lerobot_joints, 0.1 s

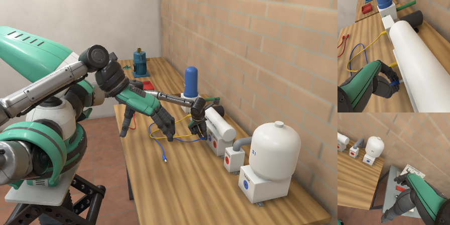R joints 17 124 34 117 -62 78 -139, 385 -244 436, 0 0 -100, 100 0 0, 96, tips 15 -12 123, 21 106 124, 4 106 125, -13 107 122, -28 104 102. L joints 84 43 -81 72 57 -94 146, 623 336 59, 35 -16 -92, 34 -90 28, 9, tips 14 -33 124, 23 -57 126, 6 -59 125, -10 -43 56, -22 -41 51. Torso joints 241. Base. Camera 438 -841 793, 1 89 -45, 100 -1 -1
{"right_j1.pos": 16.9, "right_j2.pos": 123.9, "right_j3.pos": 33.6, "right_j4.pos": 116.7, "right_j5.pos": -62.3, "right_j6.pos": 78.4, "right_j7.pos": -138.6, "right_grip.pos": 100, "right_thumb_x.pos": 15.0, "right_thumb_y.pos": -12.0, "right_thumb_z.pos": 123.1, "right_index_x.pos": 21.1, "right_index_y.pos": 105.6, "right_index_z.pos": 124.2, "right_middle_x.pos": 4.0, "right_middle_y.pos": 106.3, "right_middle_z.pos": 125.3, "right_ring_x.pos": -12.5, "right_ring_y.pos": 106.7, "right_ring_z.pos": 121.6, "right_little_x.pos": -28.1, "right_little_y.pos": 104.4, "right_little_z.pos": 102.2, "left_j1.pos": 84.0, "left_j2.pos": 42.6, "left_j3.pos": -81.1, "left_j4.pos": 71.6, "left_j5.pos": 57.1, "left_j6.pos": -94.5, "left_j7.pos": 146.3, "left_grip.pos": 9, "left_thumb_x.pos": 13.8, "left_thumb_y.pos": -33.5, "left_thumb_z.pos": 124.2, "left_index_x.pos": 23.1, "left_index_y.pos": -56.5, "left_index_z.pos": 125.9, "left_middle_x.pos": 6.0, "left_middle_y.pos": -58.6, "left_middle_z.pos": 125.2, "left_ring_x.pos": -10.3, "left_ring_y.pos": -42.8, "left_ring_z.pos": 56.2, "left_little_x.pos": -21.9, "left_little_y.pos": -41.4, "left_little_z.pos": 50.8, "t1.pos": 240.6, "forward.pos": 0.0, "left.pos": 0.0, "turn_left.pos": 0.0}

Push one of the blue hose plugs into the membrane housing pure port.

{"right_j1.pos": 16.8, "right_j2.pos": 124.0, "right_j3.pos": 33.6, "right_j4.pos": 116.6, "right_j5.pos": -62.3, "right_j6.pos": 78.4, "right_j7.pos": -138.6, "right_grip.pos": 100, "right_thumb_x.pos": 14.9, "right_thumb_y.pos": -12.0, "right_thumb_z.pos": 123.1, "right_index_x.pos": 21.1, "right_index_y.pos": 105.6, "right_index_z.pos": 124.3, "right_middle_x.pos": 3.9, "right_middle_y.pos": 106.3, "right_middle_z.pos": 125.3, "right_ring_x.pos": -12.6, "right_ring_y.pos": 106.7, "right_ring_z.pos": 121.6, "right_little_x.pos": -28.2, "right_little_y.pos": 104.3, "right_little_z.pos": 102.2, "left_j1.pos": 83.5, "left_j2.pos": 43.5, "left_j3.pos": -81.1, "left_j4.pos": 73.5, "left_j5.pos": 56.6, "left_j6.pos": -94.3, "left_j7.pos": 148.1, "left_grip.pos": 0, "left_thumb_x.pos": 19.2, "left_thumb_y.pos": -53.4, "left_thumb_z.pos": 117.2, "left_index_x.pos": 21.0, "left_index_y.pos": -44.2, "left_index_z.pos": 121.0, "left_middle_x.pos": 5.6, "left_middle_y.pos": -49.4, "left_middle_z.pos": 121.3, "left_ring_x.pos": -10.6, "left_ring_y.pos": -42.3, "left_ring_z.pos": 55.8, "left_little_x.pos": -21.5, "left_little_y.pos": -41.4, "left_little_z.pos": 50.8, "t1.pos": 240.6, "forward.pos": 0.1, "left.pos": -0.1, "turn_left.pos": 0.0}
